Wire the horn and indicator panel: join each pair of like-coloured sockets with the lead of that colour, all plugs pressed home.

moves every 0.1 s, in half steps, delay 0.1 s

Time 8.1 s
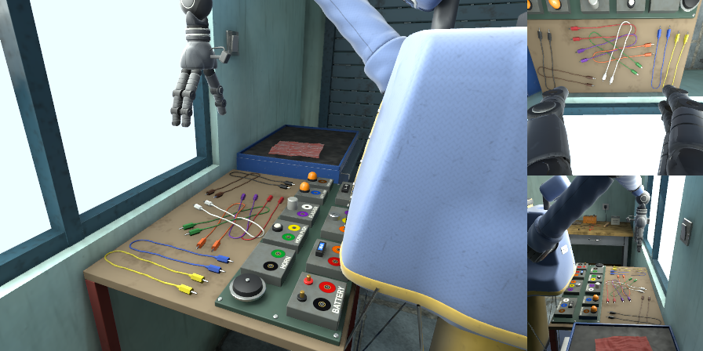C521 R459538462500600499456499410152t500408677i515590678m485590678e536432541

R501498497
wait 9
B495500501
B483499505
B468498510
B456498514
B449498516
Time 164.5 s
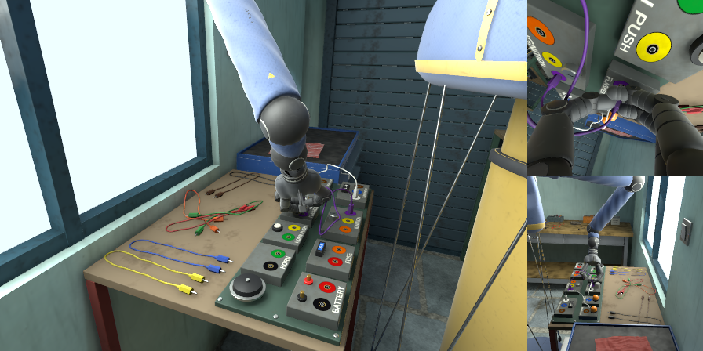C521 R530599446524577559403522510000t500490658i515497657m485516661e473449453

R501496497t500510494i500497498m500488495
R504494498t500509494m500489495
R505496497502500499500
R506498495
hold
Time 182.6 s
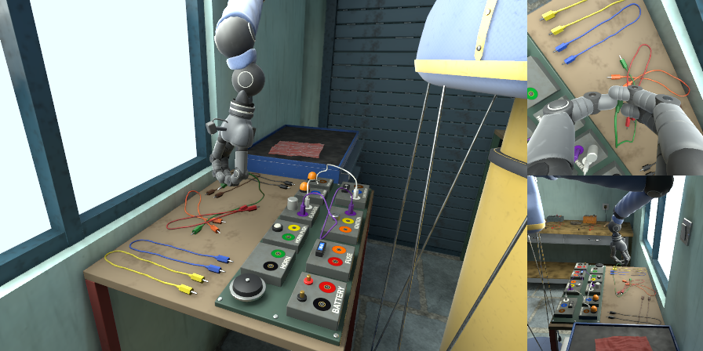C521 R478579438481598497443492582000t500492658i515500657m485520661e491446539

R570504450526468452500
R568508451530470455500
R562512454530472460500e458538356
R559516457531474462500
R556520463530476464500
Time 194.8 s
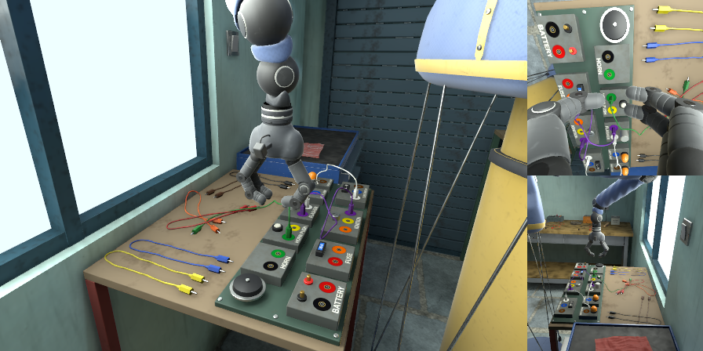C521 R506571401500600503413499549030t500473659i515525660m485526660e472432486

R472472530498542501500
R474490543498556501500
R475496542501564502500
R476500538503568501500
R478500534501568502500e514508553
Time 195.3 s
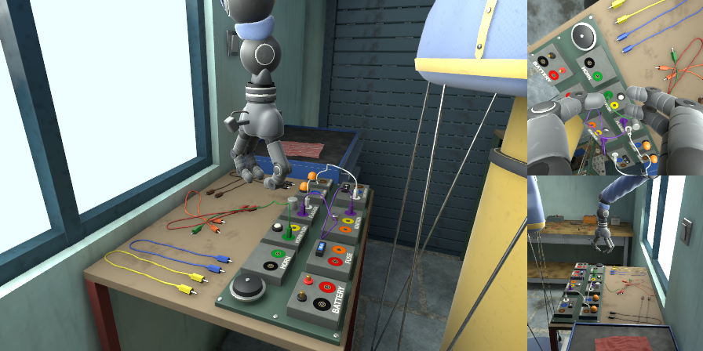C521 R498567411501600502450499587030t500473659i515525660m485526660e475431502

R480500533501568502500e514506553
R481500535501568502500
R481502535501568502500
R481504535501568502500
R479502536503570501500e517512547
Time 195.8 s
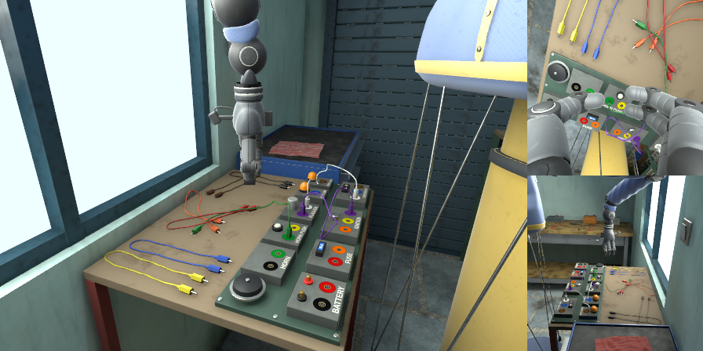C521 R492568422501600501514498599030t500473659i515525660m485526660e480434516

R482502537503570501500e518510544
R485504534501570502500e519510542
R486504533501568502500
R486502533501568502500
R484502532501566502500
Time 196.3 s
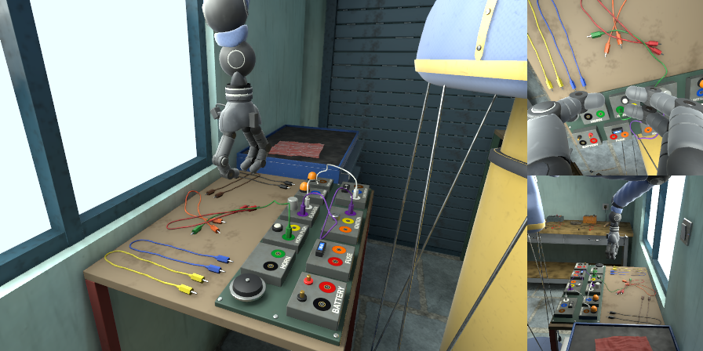C521 R487569432502600501573498569030t500473659i515525660m485526660e485437528

R484506532501568502500
R486508533501570502500e520512535
R486508531501568502500
R485506529501568502500
R486508531501568502500
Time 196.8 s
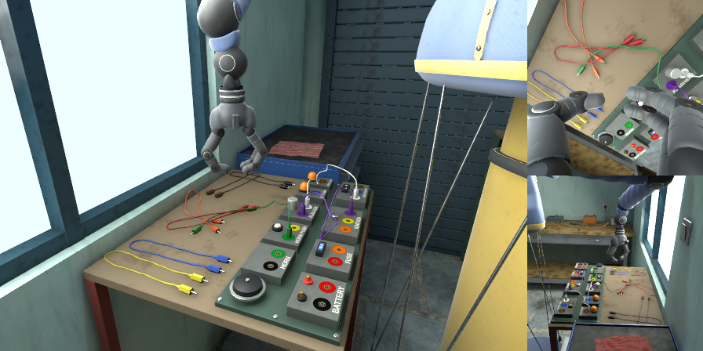C521 R482572441501600501600498509030t500473659i515525660m485526660e490441538

R486508531501566502500
R486512531501566502500e521514530
R483514530501568502500e520512528
R481516531501568502500e522520527
R482522533501568502500e524522533
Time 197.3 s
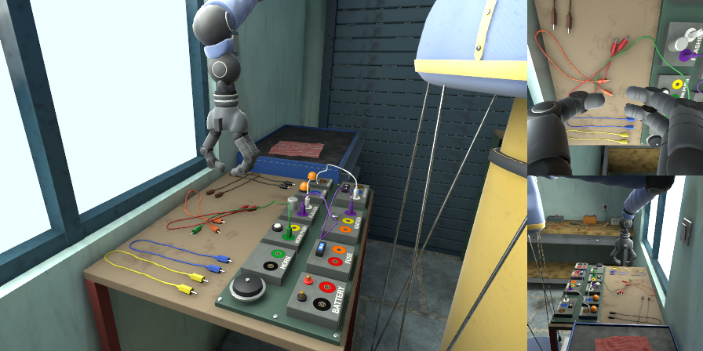C521 R476576451501600501584500446030t500473659i515525660m485526660e496445546

R484536532501556502500e522526527
R481544531501542502500
R489534518501524502500
R498516505
R502506499
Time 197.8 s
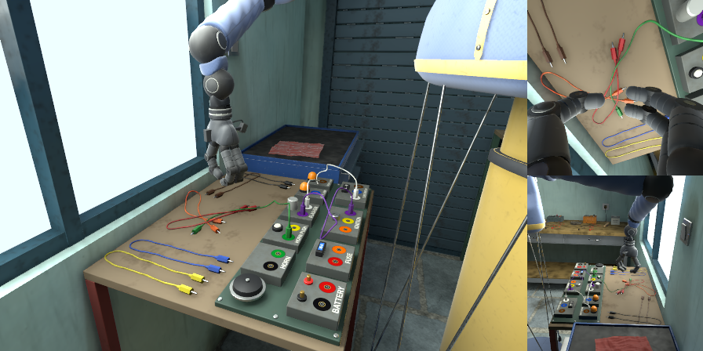C521 R472585457500600501562500421030t500473659i515525660m485526660e499451550

hold
hold
hold
hold
R501486497t500506500i500495500m500495500
R495474494500502500500
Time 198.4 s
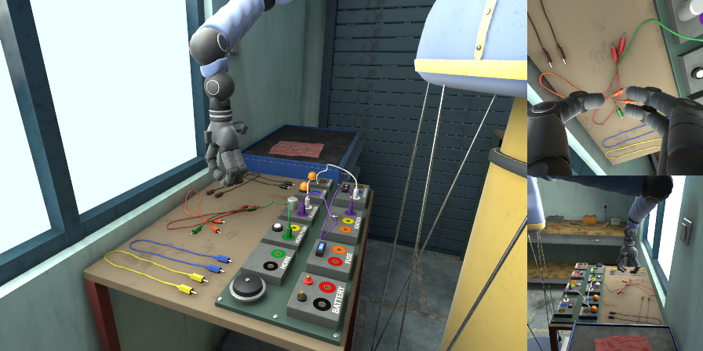C521 R472586457500600501562501421030t500473659i515525660m485525660e499451550

R475468483500512500500i500495500m500495500
R452470472499524498500t500504497i500497498m500496498
R436494461499534498500t500501500i500499500m500498500e471504456
R427522457500542500500t500502499i500496499m500496499e464516442
R424542456501544502500t500506496i500492497m500493497e467534438
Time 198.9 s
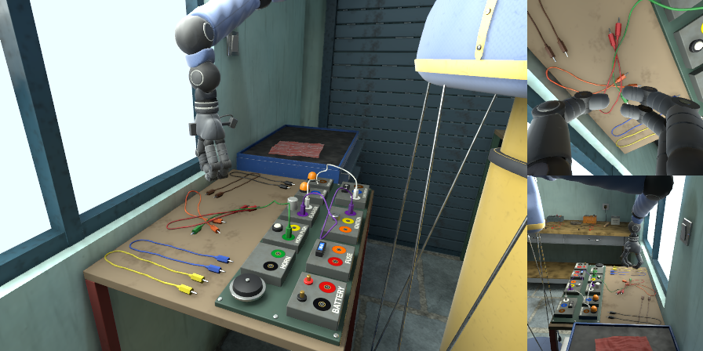C521 R461582450501600500544499410017t500480658i515519659m485519660e493450540

R429552460501542502500t500499501i500501501m500501501
R438562465501538502500
R446572470499532503500m500504502
R463572477500520504500
R476564487500510504500
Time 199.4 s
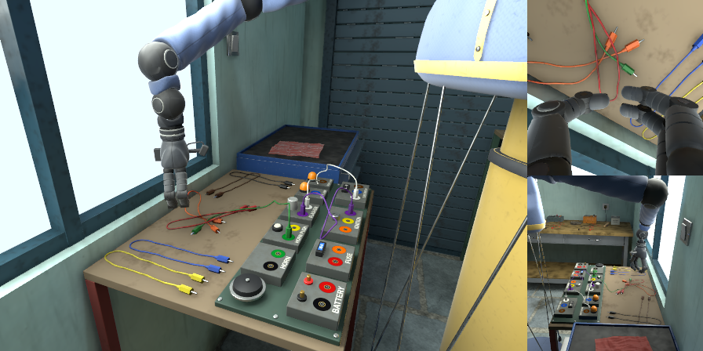C521 R444597441502600500512500401017t500479659i515519660m485519660e488461527

R490538492
R498516496
R502504499
R504502500
R504500498
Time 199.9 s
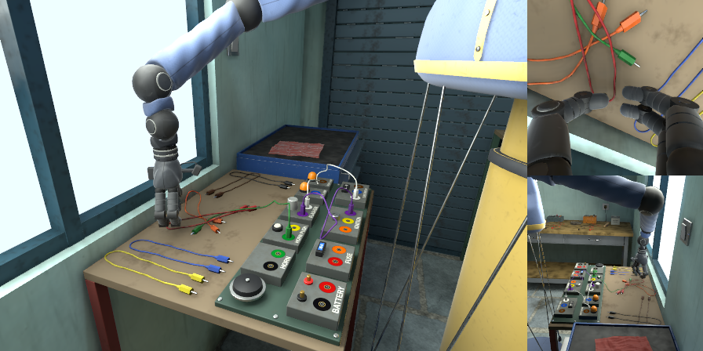C521 R440607440500600500508500400018t500479659i515520660m485519660e487468522

hold
hold
hold
R503510501e498504492
R503520501500502500500
R503522501
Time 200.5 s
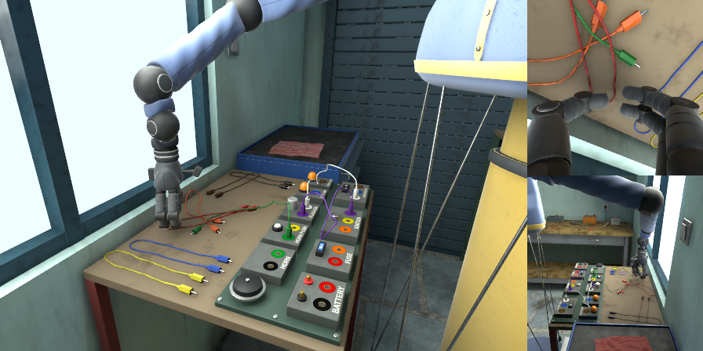C521 R440609440500600500507500400018t500479659i515520660m485519660e487469521

R503518501
R502514499
R502510499
R502504499
hold
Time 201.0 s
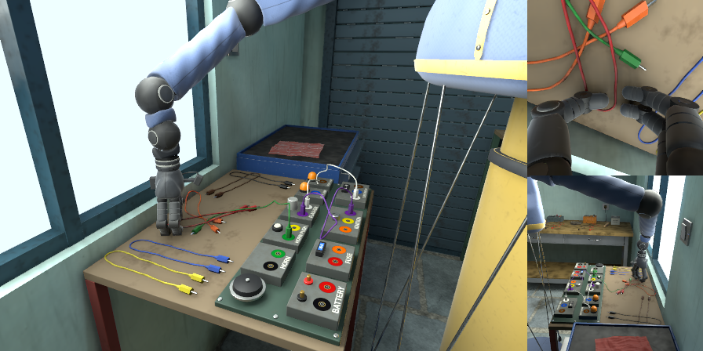C521 R440614440500600500507499400018t500479659i515520660m485519660e488471521

hold
R504500498
R504502498
hold
Rm500501500
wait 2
Rt500505500i500495500m500495500
hold
Ri500495500
Rt500503500i500495500m500495500
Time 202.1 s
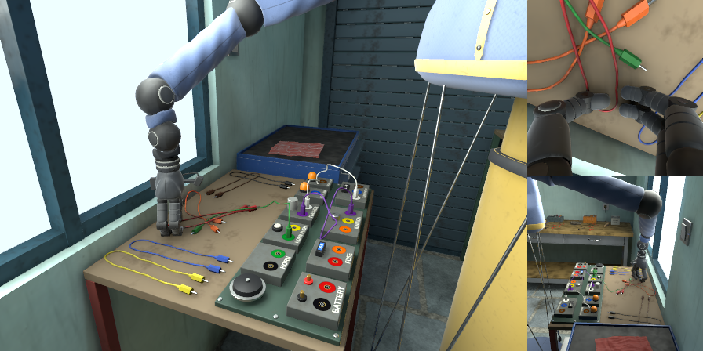C521 R440614440500600499507499400010t500483658i515516660m485515660e488472520

Rt500503500i500495500
Ri500495500m500496500
Rt500503501i500496501m500496501
Rt500504501i500496501m500496501
Ri500495500m500496500
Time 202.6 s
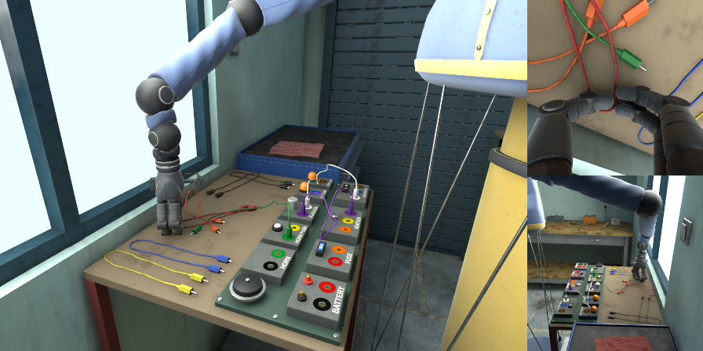C521 R440614440500600499507499400000t500487658i515509660m485510660e488472520

Rt500504500i500495500m500495500
Rt500504500i500495500m500495500
Rt500504500
Rt500500499i500499499m500499499
Rt500508494i500493495m500493495
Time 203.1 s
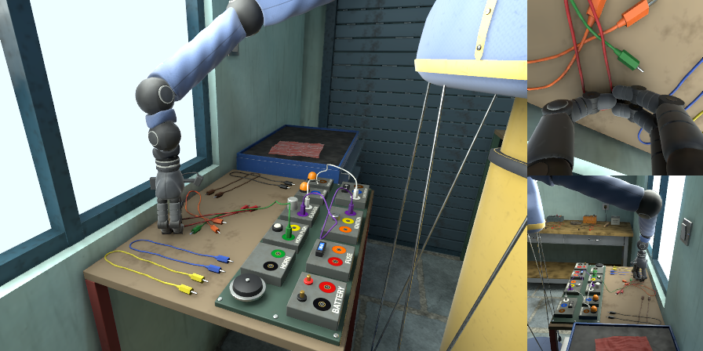C521 R440614440500600499507499400000t500490659i515505661m485505661e488471521

Rt500516488i500486491m500487491
Rt500522484i500482488m500482488
Rt500521485
Rm500484490
hold
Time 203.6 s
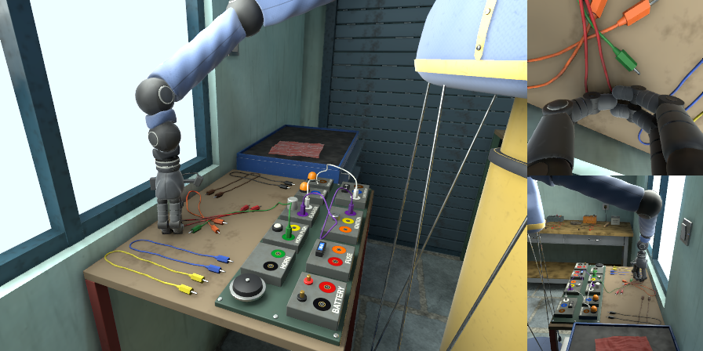C521 R440614440500600499507499400000t500491658i515505660m485503659e488472520

hold
hold
hold
hold
hold
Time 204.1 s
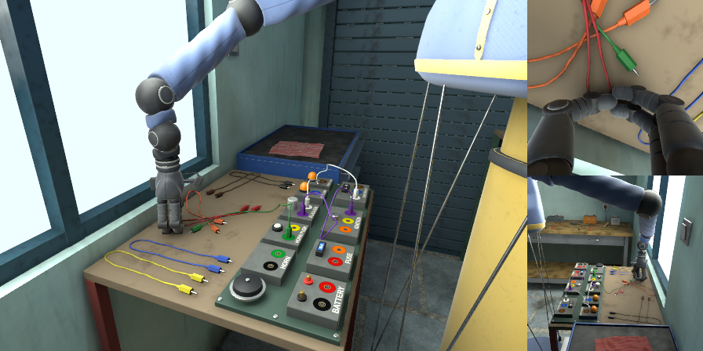C521 R440614440500600499507499400000t500491658i515505660m485503659e488472520

hold
R504496498
R504488498
R505478496m500484489
R507468492i500481488
R510460489
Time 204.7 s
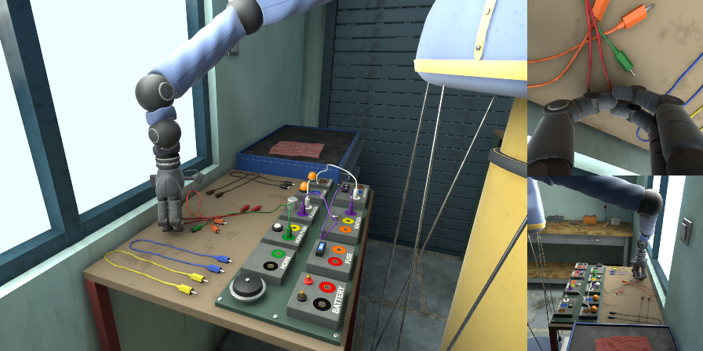C521 R441611439500600499507499400000t500491658i515505660m485503659e488470522

R514454487t500521484
R521454479e492478497
R528456474502500499500
R530460470
R532464465
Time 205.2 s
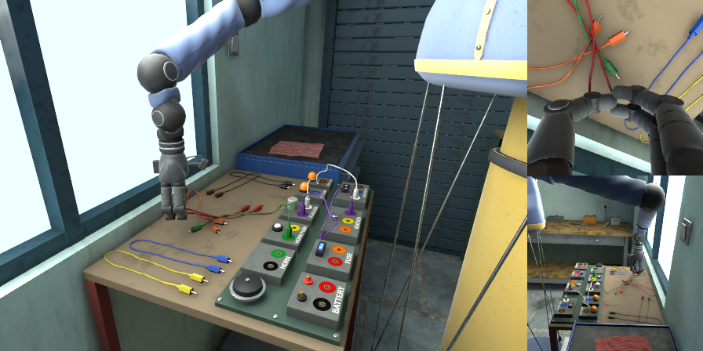C521 R446599434500600500507500400000t500492659i515505660m485503659e486464522

R536466464
R539466460
R538468458
R534470455
R533472452
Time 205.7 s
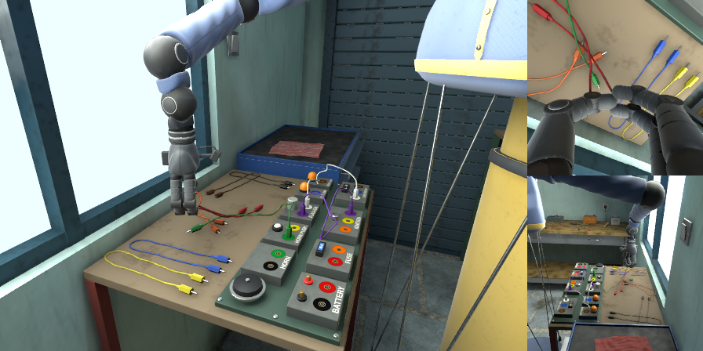C521 R456591423500600500507500400000t500492659i515505660m485503659e484462519

R532476450e486492469
R530478451m500484489
R526480452
R526482455
R524484460e486486465
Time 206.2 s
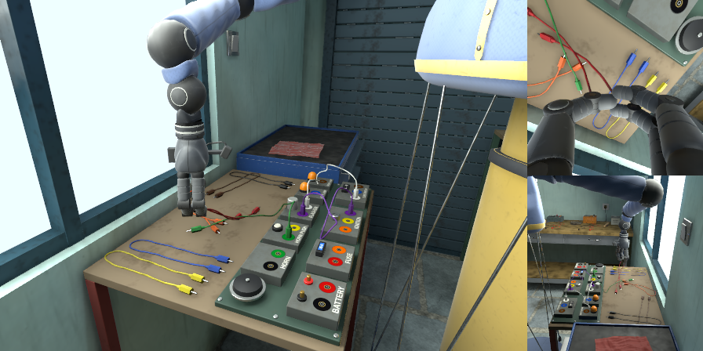C521 R464585410500600500507500400000t500492659i515505660m485503659e481461510

R518488467e484470470
R513488476e488472479
R510492484
R507494490
hold
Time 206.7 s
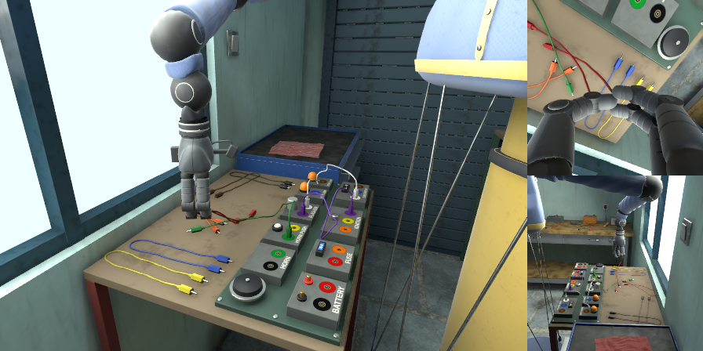C521 R467583404500600500507500400000t500492659i515505660m485503660e478456503

hold
hold
hold
R503500497
R504504498
R503510501500496500500
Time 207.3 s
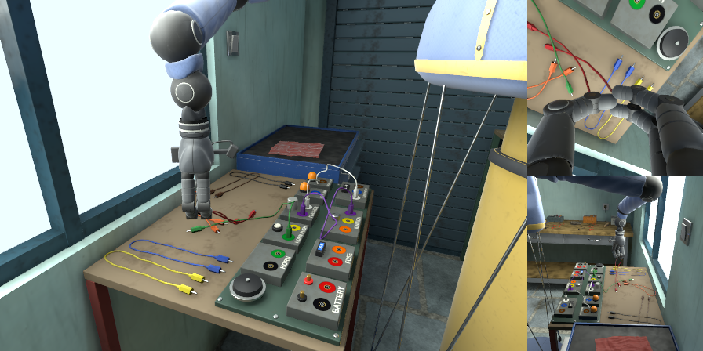C521 R467584404500600500507500400000t500492659i515505660m485503660e478456503

R503520503500482500500
R506530504500468500500
R509536505500462500500
R510540508500460500500e501510497
R510540513501460502500
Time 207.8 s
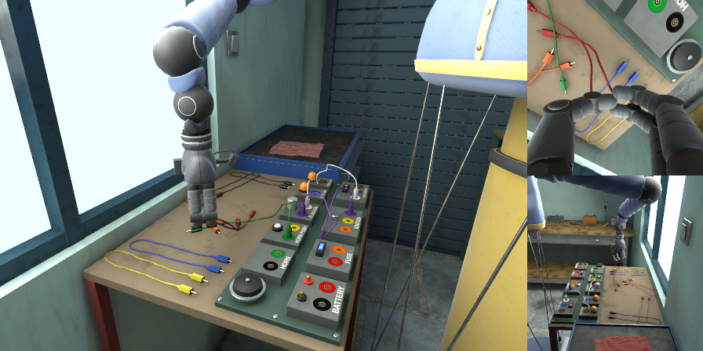C521 R468590405501600500527500404000t500492659i515505660m485503659e478459503

R511536515498462501500
R516536519500462500500
R517536523500460500500
R515534524500460500500
R515530524498462501500e504500514
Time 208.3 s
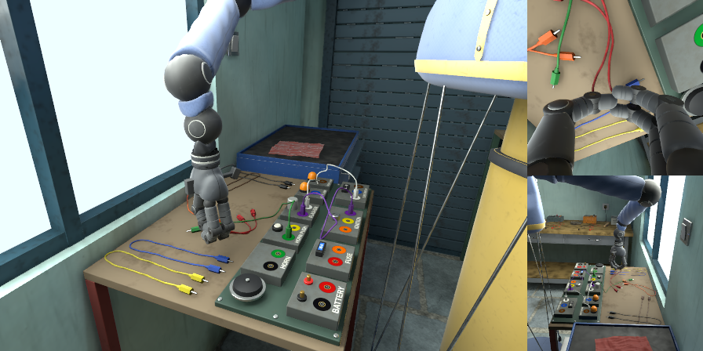C521 R471603411501600500565500424000t500492659i515505660m485503659e479462505

R516528526498462501500
R514524526500462500500
R514520525500468500500
R511516519500476500500
R508508512501486502500
